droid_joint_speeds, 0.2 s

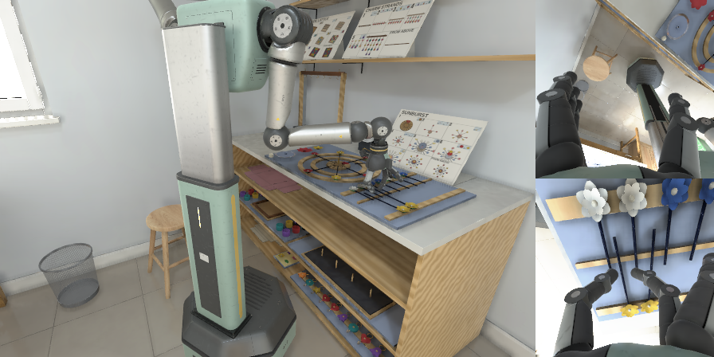R joints -3 -13 62 114 3 -96 -34, 244 -519 862, 9 -5 -99, 85 -52 10, 18, tips 0 -19 145, 23 102 129, 0 17 147, -23 102 129. L joints 161 52 -139 121 -84 39 -127, 411 330 1315, 0 0 -100, 0 -100 0, 126, tips 0 76 145, 23 -74 147, 0 -74 147, -23 -74 147. Torso joints 889. Base. Camera -792 -690 1308, 78 50 -38, 53 -85 -2

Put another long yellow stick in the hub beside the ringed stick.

[0.24, 0.03, 0.49, -0.18, -0.14, 0.05, -0.61, 0.86, 0.000, 0.000, 0.000, 0.000, 0.000, 0.000, 0.000, 0.000, 0.000, 0.000, 0.000, 0.000, 0.00, 0.01, 0.00, 0.00, 0.00, 0.00, -0.01, 0.00, 0.000, 0.000, 0.000, 0.000, 0.000, 0.000, 0.000, 0.000, 0.000, 0.000, 0.000, 0.000, 0.000, 0.000, 0.000, 0.00]
